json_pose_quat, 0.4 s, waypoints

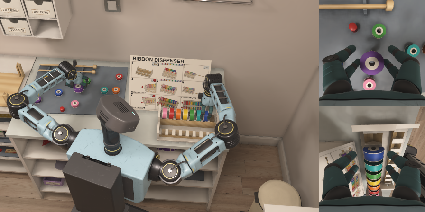R 554 -259 123, -1 5 -100, -96 -27 -1, 66, tips 19 -41 131, 19 41 131, -19 42 131, -19 -42 131. L 525 452 69, 41 7 -91, 27 -96 4, 70, tips 18 43 131, 19 -43 131, -19 -34 131, -19 35 131. Base. Camera -611 -408 1544, 60 20 -77, 35 -94 2
{"right": {"position": [0.554, -0.259, 0.123], "rotation": [0.019, -0.796, 0.604, 0.019], "gripper": 0.066, "thumb": [0.019, -0.041, 0.131], "index": [0.019, 0.041, 0.131], "middle": [-0.019, 0.042, 0.131], "ring": [-0.019, -0.042, 0.131]}, "left": {"position": [0.525, 0.452, 0.069], "rotation": [0.008, -0.967, -0.138, -0.212], "gripper": 0.070, "thumb": [0.018, 0.043, 0.131], "index": [0.019, -0.043, 0.131], "middle": [-0.019, -0.034, 0.131], "ring": [-0.019, 0.035, 0.131]}, "base": [0.000, 0.000, 0.000]}

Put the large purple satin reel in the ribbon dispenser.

{"right": {"position": [0.540, -0.150, 0.148], "rotation": [0.097, -0.775, 0.615, 0.111], "gripper": 0.067, "thumb": [0.019, -0.042, 0.131]}, "left": {"position": [0.523, 0.349, 0.106], "rotation": [-0.115, -0.960, -0.124, -0.225], "middle": [-0.019, -0.026, 0.130], "ring": [-0.019, 0.028, 0.130]}}
